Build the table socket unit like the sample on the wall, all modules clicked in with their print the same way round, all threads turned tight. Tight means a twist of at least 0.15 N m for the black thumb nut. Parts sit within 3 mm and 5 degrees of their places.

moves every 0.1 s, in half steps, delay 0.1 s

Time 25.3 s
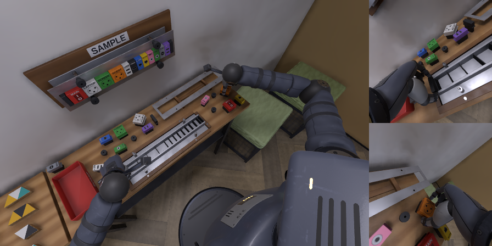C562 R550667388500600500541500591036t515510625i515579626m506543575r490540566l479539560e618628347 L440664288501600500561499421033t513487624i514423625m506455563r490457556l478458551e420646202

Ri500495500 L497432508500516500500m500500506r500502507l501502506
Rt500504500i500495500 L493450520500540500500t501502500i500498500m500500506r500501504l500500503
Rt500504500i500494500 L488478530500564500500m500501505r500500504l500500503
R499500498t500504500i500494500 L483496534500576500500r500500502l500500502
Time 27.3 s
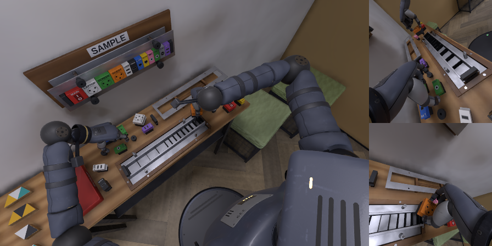C562 R505651344501600501479499598026t515516624i515570625m506544563r490541557l479541552e581604353 L430659312500600500414500449045t515494624i515413625m506456574r490460566l479461560e420642232

R404500406498460501500e406500483
R409500409500462500500r500502499e404498475 L500500500
R413498413501466502500e415496473 L500498500502502499500
R426500426499470503500e426496470
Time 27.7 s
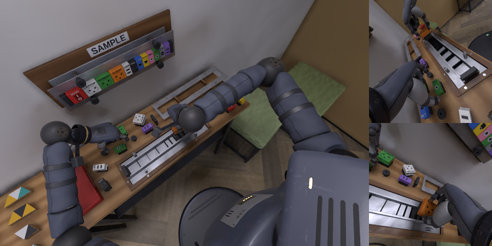C562 R485651324501600500453500588026t515516624i515570625m506545563r490543556l478541551e560604348 L430659312500600500414500449045t515494624i515413625m506456574r490460566l479461560e420642232

R440502439498476501500 L500500500500500500500
R462510463500484500500
R481518484501492502500
R494516496
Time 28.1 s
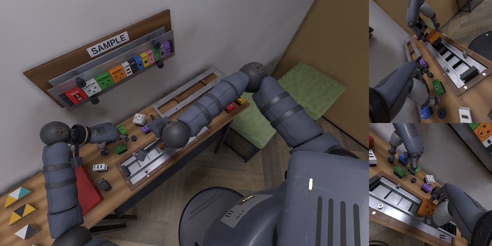C562 R474653313501600501440500580026t515516624i515570625m506545563r490543556l478541551e552605344 L430659312500600500414500449045t515494624i515413625m506456574r490460566l479461560e420642232

hold
R502500499498500501500
hold
R500500500
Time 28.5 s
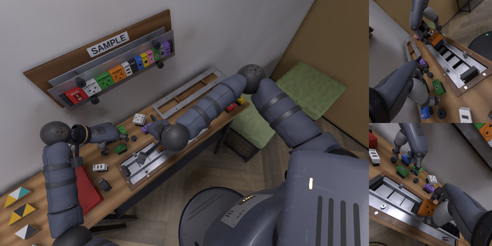C562 R473654313500600500439500580026t515516624i515570625m506545563r490543556l478541551e552605344 L430659312500600500414500449045t515494624i515413625m506456574r490460566l479461560e420642232

R497508503501500497500
R493518505502498495500
R493526505
R496528501
